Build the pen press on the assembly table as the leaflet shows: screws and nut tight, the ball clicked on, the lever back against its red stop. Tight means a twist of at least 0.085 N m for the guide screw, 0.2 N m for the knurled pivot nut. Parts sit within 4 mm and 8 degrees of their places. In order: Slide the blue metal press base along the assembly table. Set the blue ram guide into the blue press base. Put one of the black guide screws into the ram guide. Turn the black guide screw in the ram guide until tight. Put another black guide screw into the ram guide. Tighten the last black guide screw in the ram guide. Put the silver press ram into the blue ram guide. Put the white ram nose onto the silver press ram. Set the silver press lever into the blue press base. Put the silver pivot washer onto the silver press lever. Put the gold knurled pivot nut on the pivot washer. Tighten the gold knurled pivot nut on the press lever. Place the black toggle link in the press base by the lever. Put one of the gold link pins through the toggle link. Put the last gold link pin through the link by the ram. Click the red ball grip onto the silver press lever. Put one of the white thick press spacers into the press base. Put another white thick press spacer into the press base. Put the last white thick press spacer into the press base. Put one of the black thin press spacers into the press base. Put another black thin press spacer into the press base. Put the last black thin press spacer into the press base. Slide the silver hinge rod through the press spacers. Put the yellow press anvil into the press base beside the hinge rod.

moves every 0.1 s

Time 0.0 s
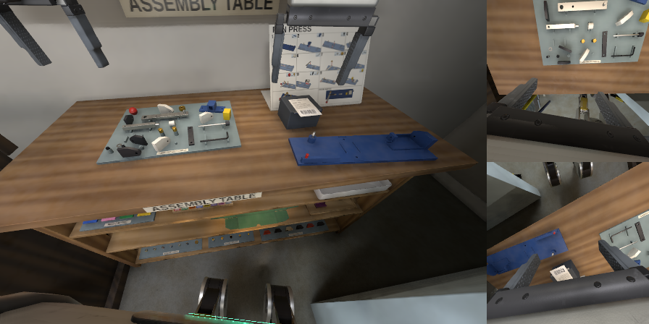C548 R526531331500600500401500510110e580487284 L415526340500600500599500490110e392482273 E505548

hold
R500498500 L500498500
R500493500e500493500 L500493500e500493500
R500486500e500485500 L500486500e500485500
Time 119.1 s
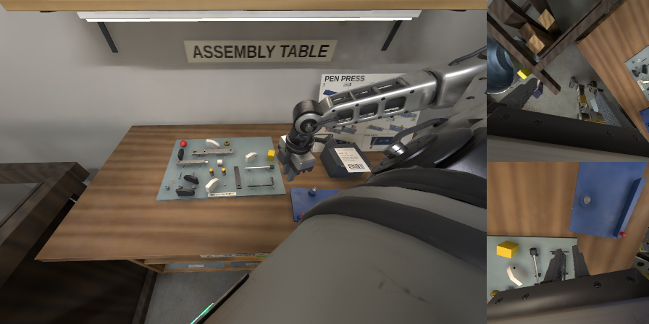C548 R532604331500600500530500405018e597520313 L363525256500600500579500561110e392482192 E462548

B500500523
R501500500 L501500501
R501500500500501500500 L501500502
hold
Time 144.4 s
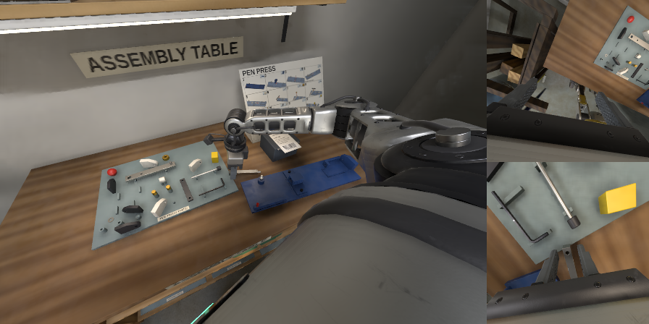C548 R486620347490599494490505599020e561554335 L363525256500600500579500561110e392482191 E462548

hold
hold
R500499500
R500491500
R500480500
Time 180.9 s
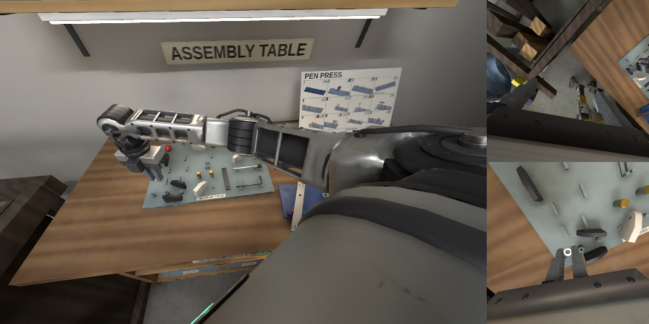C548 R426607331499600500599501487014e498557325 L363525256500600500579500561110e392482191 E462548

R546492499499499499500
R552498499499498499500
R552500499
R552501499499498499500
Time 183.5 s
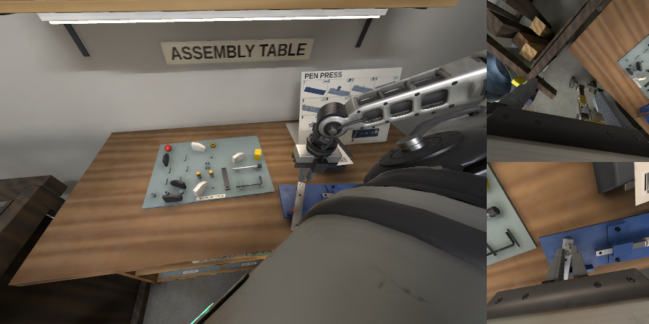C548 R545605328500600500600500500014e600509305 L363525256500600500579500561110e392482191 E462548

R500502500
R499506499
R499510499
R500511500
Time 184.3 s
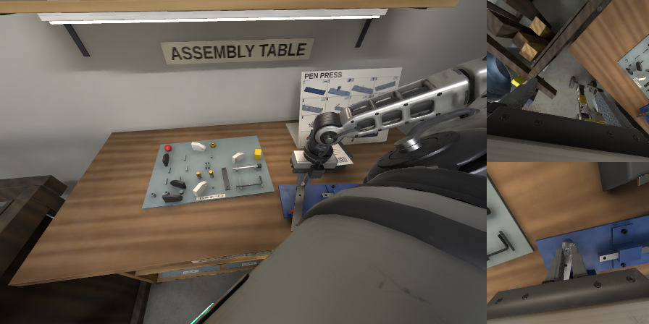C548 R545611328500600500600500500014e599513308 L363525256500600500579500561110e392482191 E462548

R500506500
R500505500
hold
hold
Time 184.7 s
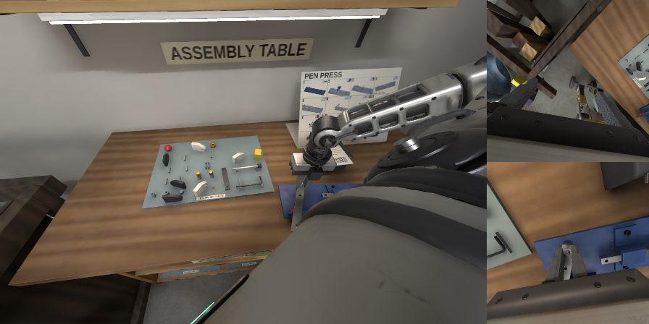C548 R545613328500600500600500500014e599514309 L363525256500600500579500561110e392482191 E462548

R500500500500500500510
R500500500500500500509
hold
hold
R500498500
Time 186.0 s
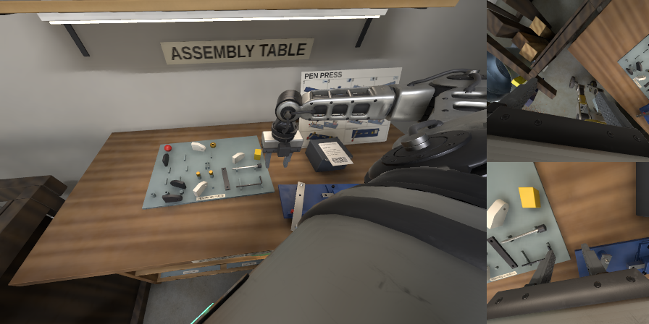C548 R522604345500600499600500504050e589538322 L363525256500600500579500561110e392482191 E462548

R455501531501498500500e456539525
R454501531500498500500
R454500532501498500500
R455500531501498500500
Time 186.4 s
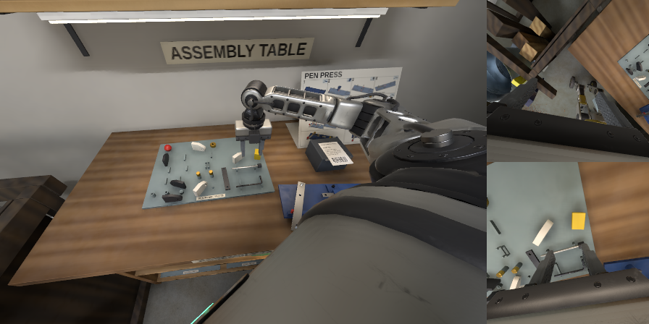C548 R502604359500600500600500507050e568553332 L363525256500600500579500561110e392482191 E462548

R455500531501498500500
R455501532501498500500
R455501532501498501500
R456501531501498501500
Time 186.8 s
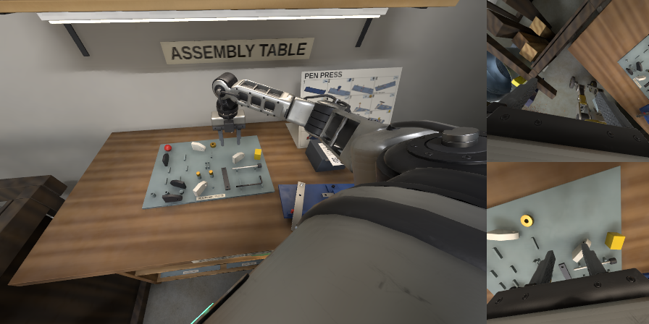C548 R482604373500600499599500510050e544556338 L363525256500600500579500561110e392482191 E462548

R458501530501498500500
R461501528501498500500
R471506522
R483514514
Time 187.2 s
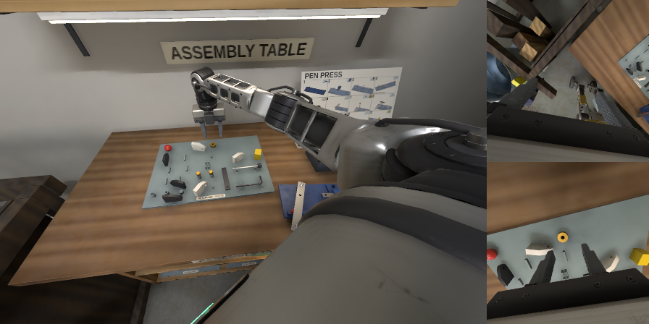C548 R465605384501600499599500513050e520550337 L363525256500600500579500561110e392482191 E462548

R493514508
R498507504501499501500
hold
hold
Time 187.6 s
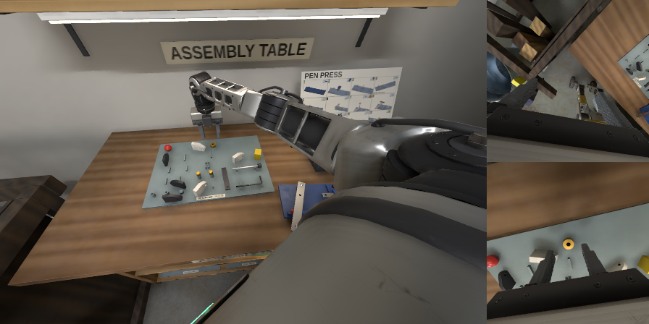C548 R463609386500600500599500514050e515550336 L363525256500600500579500561110e392482191 E462548

R501511500
R501521499
R501523499
R501519500501501500500
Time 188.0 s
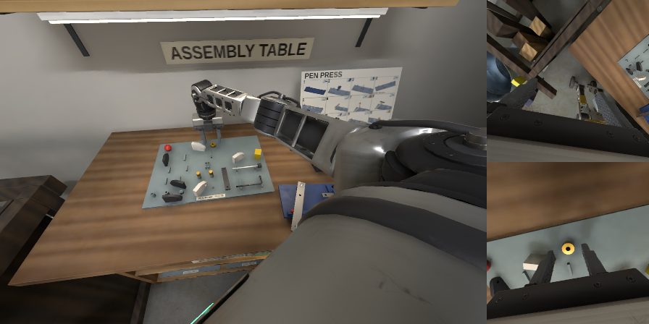C548 R464616386500600500599500514050e514552335 L363525256500600500579500561110e392482191 E462548

R500513500
R500506500
R500502500
hold
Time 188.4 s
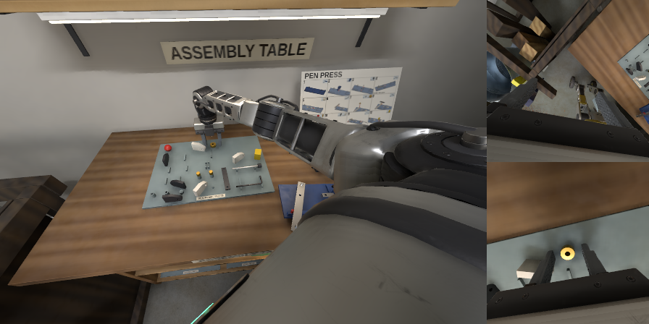C548 R464619386500600501599500513050e514554334 L363525256500600500579500561110e392482191 E462548

R500500500500500500460
R500500500500500500460
R500500500500500500460
hold
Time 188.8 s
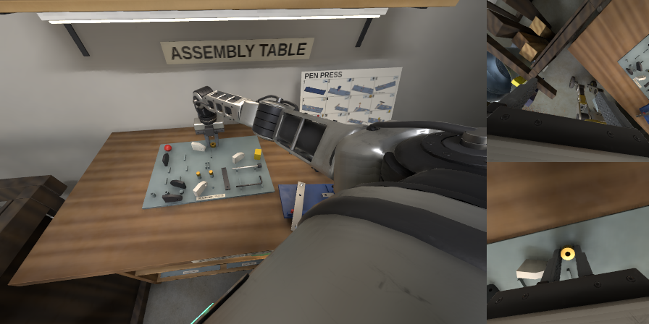C548 R464619386500600501599500513025e514554334 L363525256500600500579500561110e392482191 E462548

R500499500
R500492500
R500483501
R500475501
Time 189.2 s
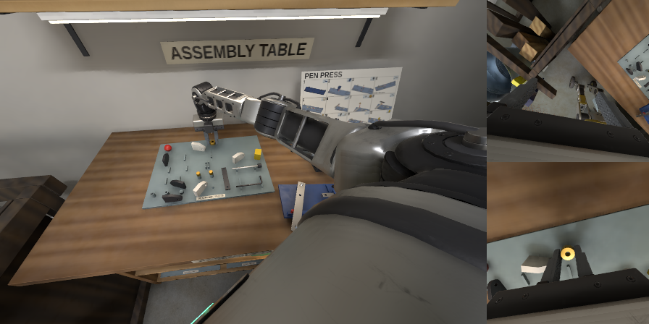C548 R464614386500600501599500513025e515553335 L363525256500600500579500561110e392482191 E462548

R500471500
R500473499
R500479500
R500488500
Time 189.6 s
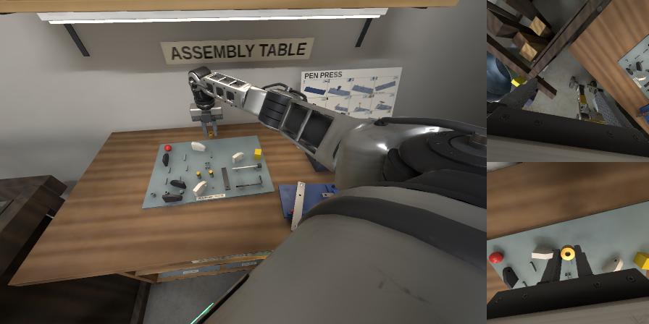C548 R464604386500600501599500513025e518549337 L363525256500600500579500561110e392482191 E462548

hold
hold
hold
B500500495
B500500483
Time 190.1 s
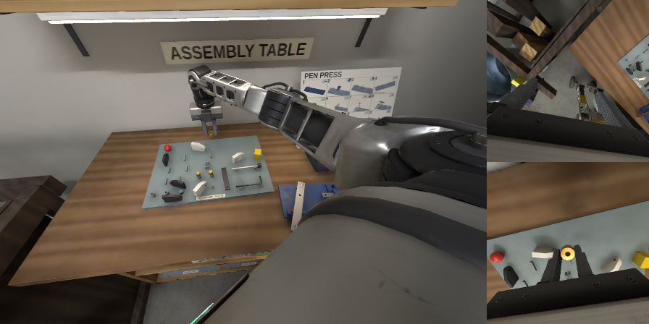C548 R464604386500600501599500513025e518549337 L363525256500600500579500561110e392482191 E462548

B500500466
R502500501 L501500502 B500500451
B500500441
B500500438
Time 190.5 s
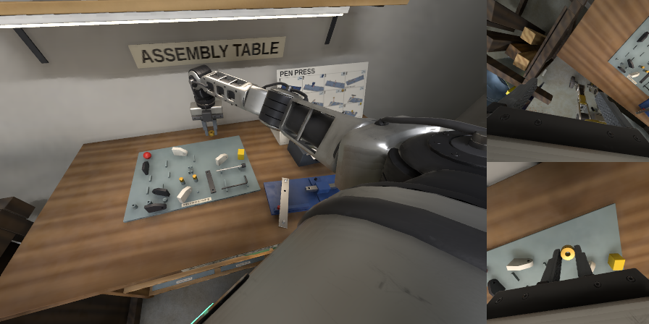C548 R464604386500600501599500513025e518549337 L363525256500600500579500561110e392482191 E462548

R500500500 B500500441
B500500450
B500500464
B500500481
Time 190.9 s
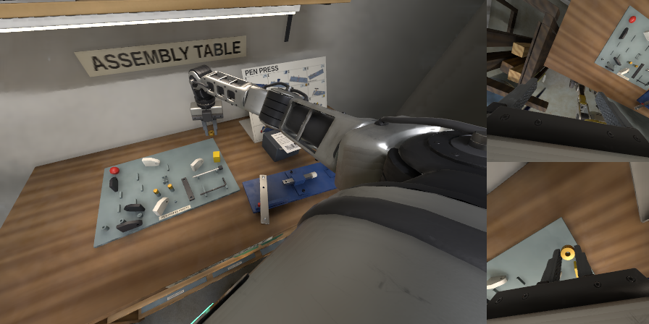C548 R464604386500600500599500513025e518549337 L363525256500600500579500561110e392482191 E462548

R499500499
R498500499 L499500498
hold
hold
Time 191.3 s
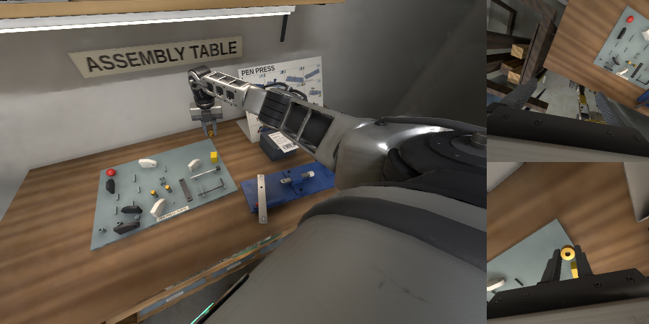C548 R464604386500600501599500513025e518549337 L363525256500600500579500561110e392482191 E462548

hold
R503498497500493500500
R507496493500484500500
R512497488500473500500
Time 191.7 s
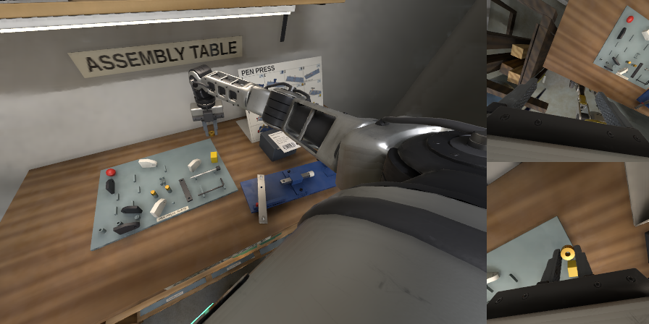C548 R465603384500600501597500525025e521549338 L363525256500600500579500561110e392482191 E462548

R515499484500464500500
R518500482500459500500
R518500481499458500500
R518500482499458500500
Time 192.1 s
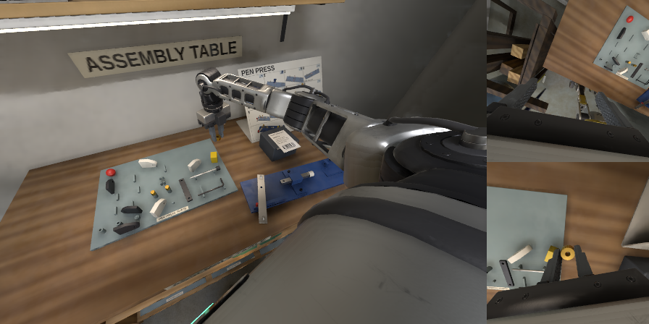C548 R472603377499600501566500575025e535551339 L363525256500600500579500561110e392482191 E462548

R518500482499458500500
R518500482500458500500
R518501482500458500500
R518500482499457500500
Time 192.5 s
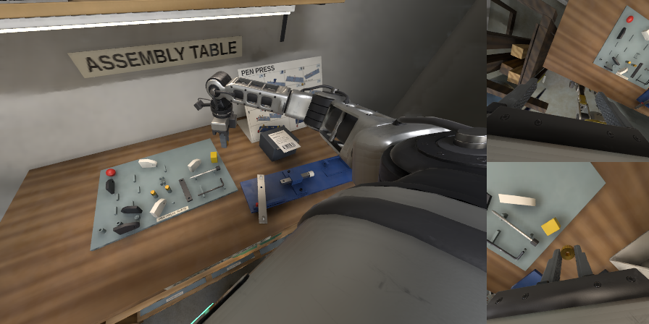C548 R480603368499600501507499600025e547551339 L363525256500600500579500561110e392482191 E462548

R517499482500457500500
R517500481500458500500
R518501482500458500500
R518500482500458500500
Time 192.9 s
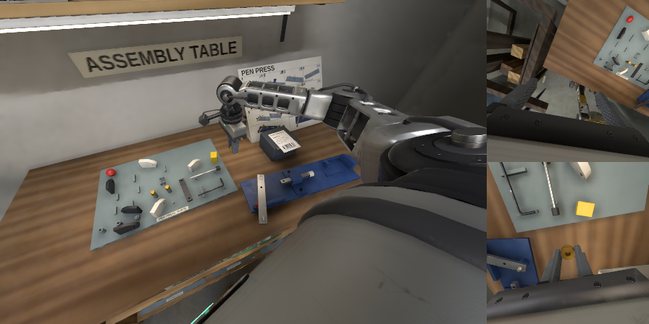C548 R488603360498600500445499583025e558549337 L363525256500600500579500561110e392482191 E462548

R518500482499458500500
R518500482500458499500
R518500482500458500500
R518500482500457500500
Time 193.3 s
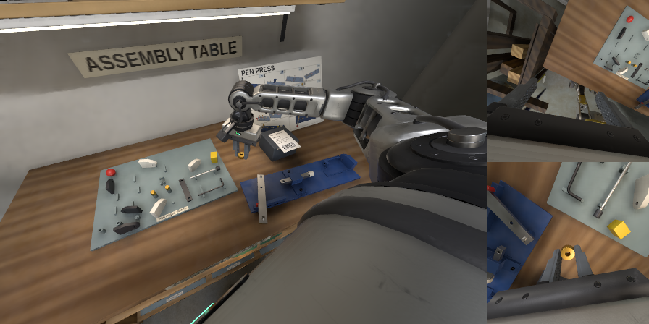C548 R496603352499600500406499533025e567546335 L363525256500600500579500561110e392482191 E462548

R518500482500457500500
R518500482500458500500
R518500482500458500500
R518500482500458500500
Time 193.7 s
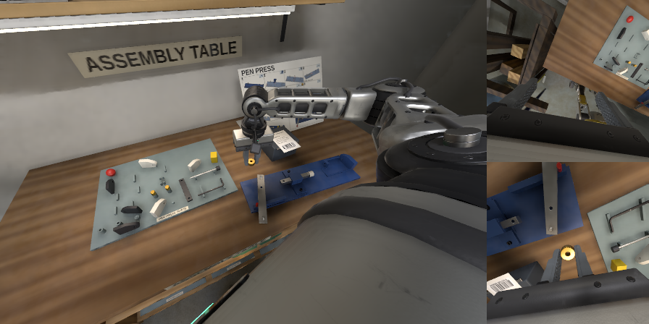C548 R504603344498600500405498469025e576543331 L363525256500600500579500561110e392482191 E462548

R517500482500458499500
R515500484500463499500
R513500487500470500500
R507500493500483500500
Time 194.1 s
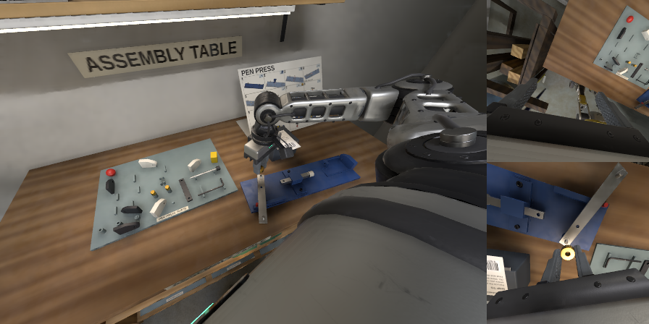C548 R511603337499600499436499423025e582539327 L363525256500600500579500561110e392482191 E462548

R502500498
R500500500499499500500
hold
hold
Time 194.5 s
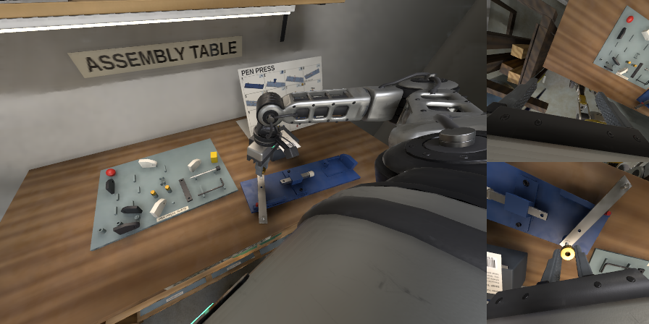C548 R511603336499600499440499420025e583539327 L363525256500600500579500561110e392482191 E462548

R501501501501492500500
R501503502501485500500
R501507501501485500500
R500510500501488500500
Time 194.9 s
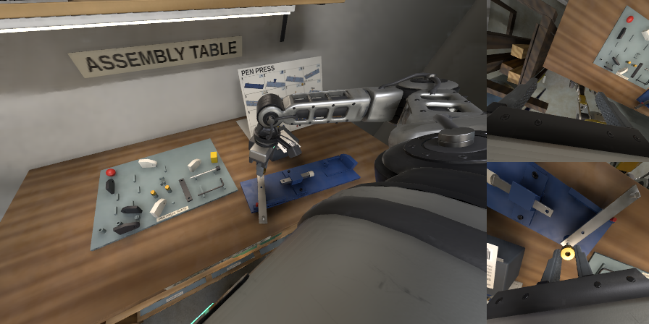C548 R512604337499600500454500411025e583539327 L363525256500600500579500561110e392482191 E462548

R500512500500489500500
R500511500500490500500
R499510500
R500508500
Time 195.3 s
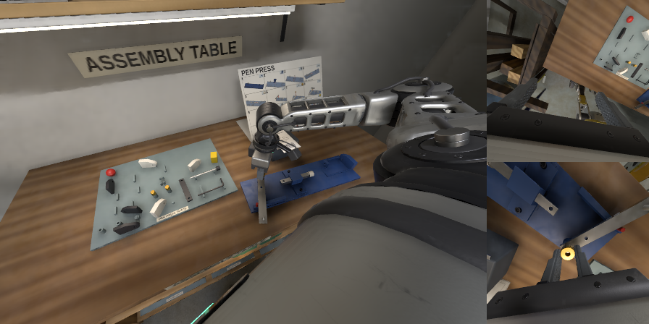C548 R512609337500600500467500406025e582541327 L363525256500600500579500561110e392482191 E462548

R500504500
R500501500501500500500
hold
hold
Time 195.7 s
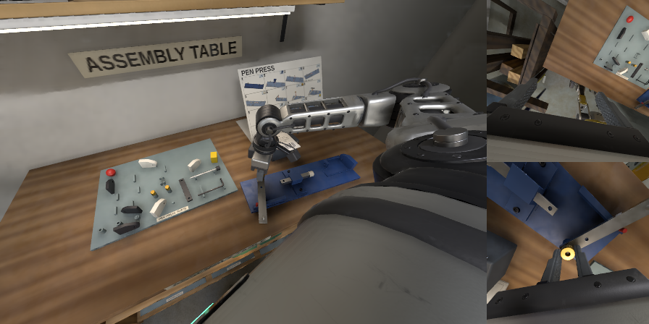C548 R511610337499600500467500406025e582541327 L363525256500600500579500561110e392482191 E462548

R500501500500523500500
R500501500500546500500
R500501500500554500500
R500501500500554500500
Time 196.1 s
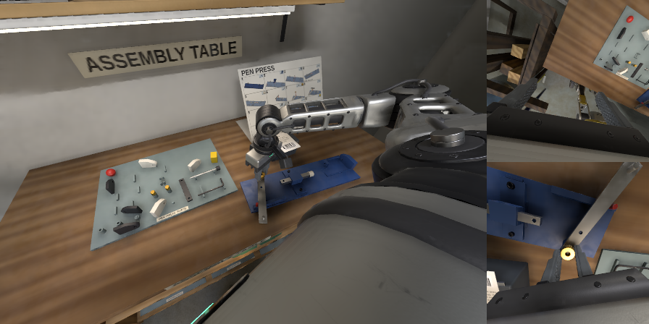C548 R512610337500600500423500436025e582542327 L363525256500600500579500561110e392482191 E462548

R500501500500555499500
R500501500499555500500
R500501500499555500500e501499500
R500501499500555500500
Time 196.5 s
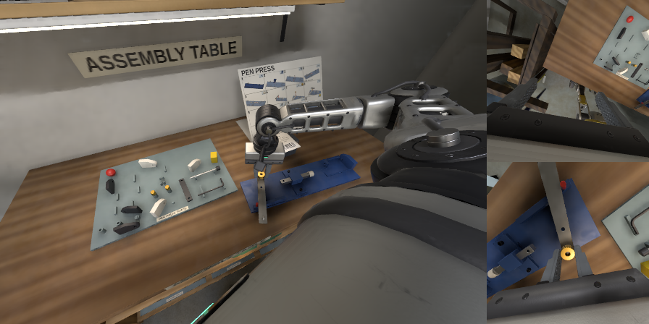C548 R512610337500600500401500513025e582542327 L363525256500600500579500561110e392482191 E462548

R500501499500555500500
R500501499499555500500
R500501499499555500500
R500501499499555500500
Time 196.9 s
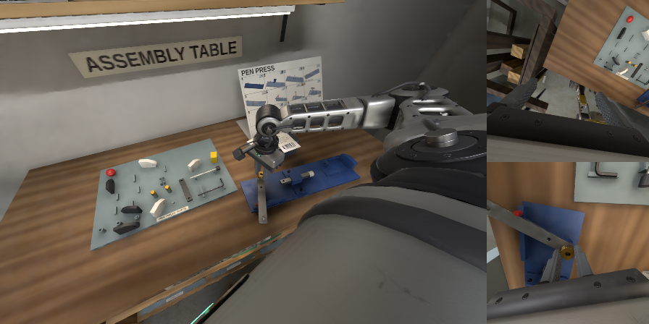C548 R512610337500600500443500582025e582543327 L363525256500600500579500561110e392482191 E462548

R499501500499555500500
R499501500499554500500
R499501500499554500500
R499501500499555500500e501499500
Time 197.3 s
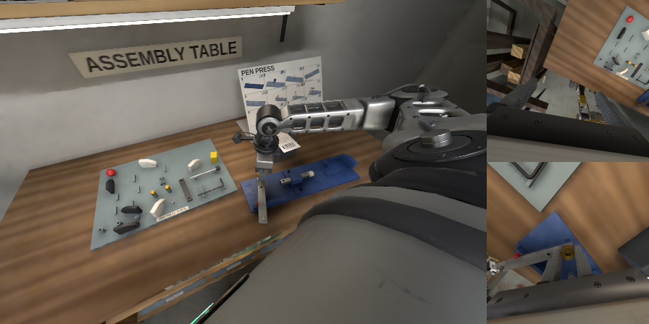C548 R512610337499600499521501598025e582544326 L363525256500600500579500561110e392482191 E462548

R499501500499555500500
R499501500499555500500
R499501500499554500500
R499501500499554500500
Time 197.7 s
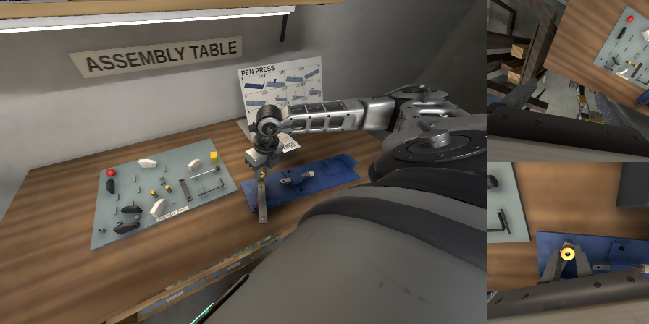C548 R512610337499600499586501550025e582544326 L363525256500600500579500561110e392482191 E462548

R499501500500555500500
R499501500500555500500
R500501501500554500500
R500501501500554500500
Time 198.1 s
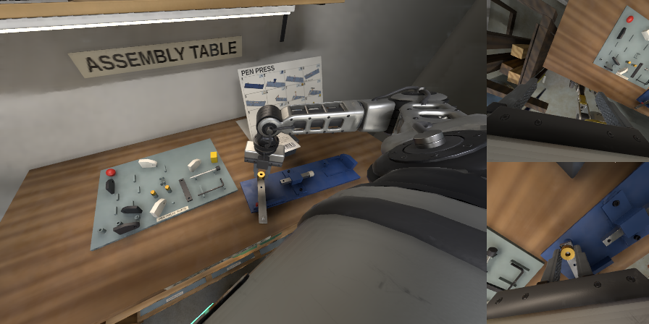C548 R512610337499600500596501470025e583545326 L363525256500600500579500561110e392482191 E462548

R500501501500555500500e501499500
R500501501500555500500
R500501501500554500500
R500501500499550500511
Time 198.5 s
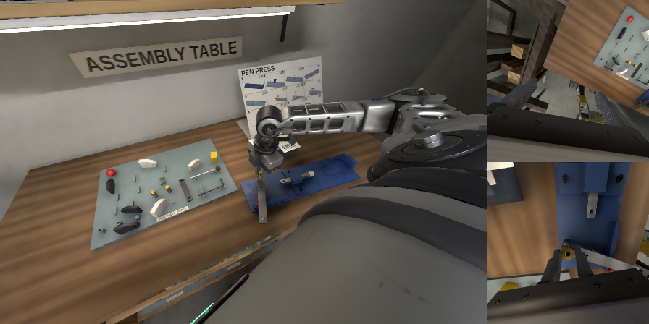C548 R512611337499600501543501410025e583545326 L363525256500600500579500561110e392482191 E462548

R500501500499531500500
R500500500500507500500
R500500500501479500500
R500500500500456500500
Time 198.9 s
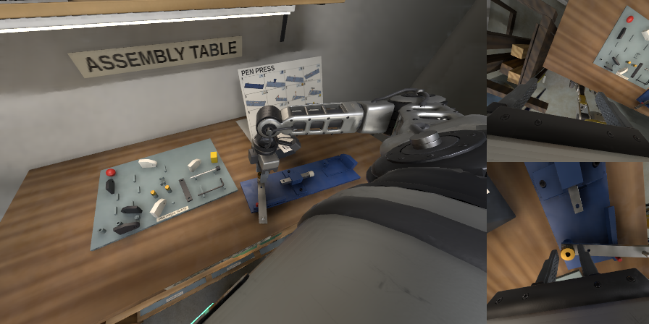C548 R512611337499600500530501405036e583546326 L363525256500600500579500561110e392482191 E462548

R500500500500447500500
R500500500500446501500
R500499500500445501500
R500500500500445500500
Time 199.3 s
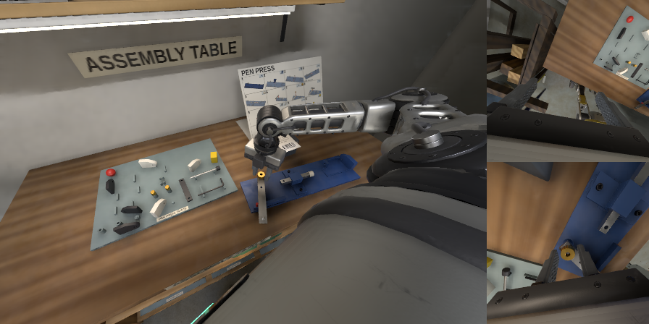C548 R512611336498600499590501457036e583545326 L363525256500600500579500561110e392482191 E462548

R500500500501446500500
R500500500501446500500e499495502
R500500500500445500500
R500500501500445501500
